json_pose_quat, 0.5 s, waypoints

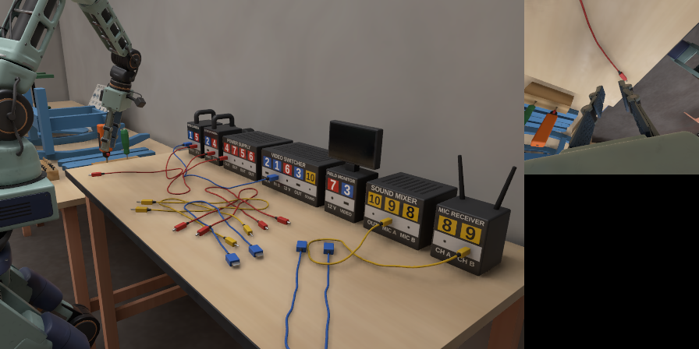R 351 313 104, -22 20 -95, -67 -74 0, 34. Base. Camera -68 -1044 415, 58 76 -30, 79 -61 0
{"arm": {"position": [0.351, 0.313, 0.104], "rotation": [0.055, -0.923, 0.353, 0.143], "gripper": 0.034}, "base": [0.000, 0.000, 0.000]}

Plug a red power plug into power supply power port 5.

{"arm": {"position": [0.308, 0.312, 0.075], "rotation": [0.026, -0.974, 0.165, 0.155]}}
